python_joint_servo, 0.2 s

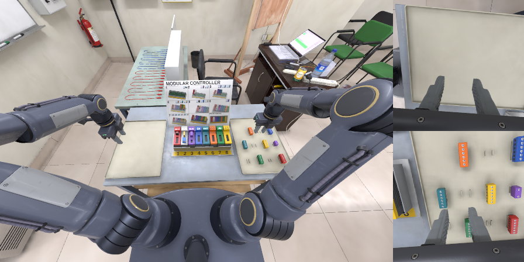R joints 9 23 -10 98 -18 54 -8, 445 -360 154, 0 0 -100, -1 -100 0, 30. L joints 47 19 37 103 -35 62 -84, 412 358 180, 0 0 -100, 100 0 0, 42. Torso joints 526. Base. Head -2 54. Camera 45 -2 729, 58 -2 -81, -4 -100 0
right.servo_j([0.156, 0.410, -0.178, 1.709, -0.320, 0.942, -0.132])
right.gripper.move(0.030)
left.servo_j([0.816, 0.331, 0.652, 1.802, -0.619, 1.084, -1.474])
left.gripper.move(0.042)
torso.move(0.526)
base.move(0.000, 0.000, 0.000)
head.move(-0.039, 0.949)

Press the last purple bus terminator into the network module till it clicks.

right.servo_j([0.298, 0.431, -0.191, 1.608, -0.282, 0.966, -0.316])
left.servo_j([0.816, 0.331, 0.651, 1.802, -0.620, 1.085, -1.473])
